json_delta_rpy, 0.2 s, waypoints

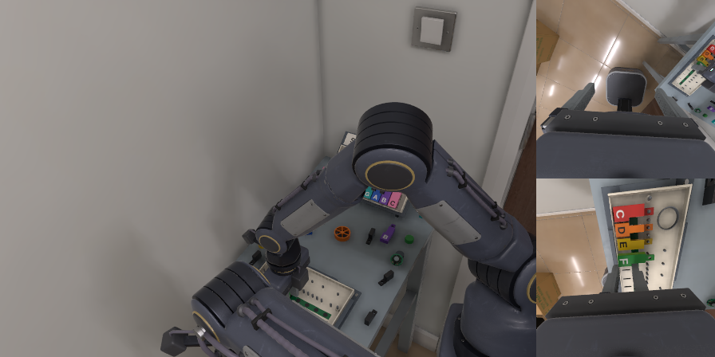R 453 -247 48, 0 0 -100, -46 -89 0, 22. L 444 39 264, 0 0 -100, 0 -100 0, 110. Base. Camera 324 285 901, 18 -71 -68, -98 -13 -12

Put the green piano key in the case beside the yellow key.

{"right": {"position": {"x": 0.6, "y": -1.8, "z": -7.6}, "rotation": {"roll": 0.2, "pitch": 0.4, "yaw": -0.3}, "grip": 0.11}, "left": {"position": {"x": 0.3, "y": -0.3, "z": -0.1}}, "base": {"forward": -0.1, "left": -0.3, "turn_left": 0.1}}
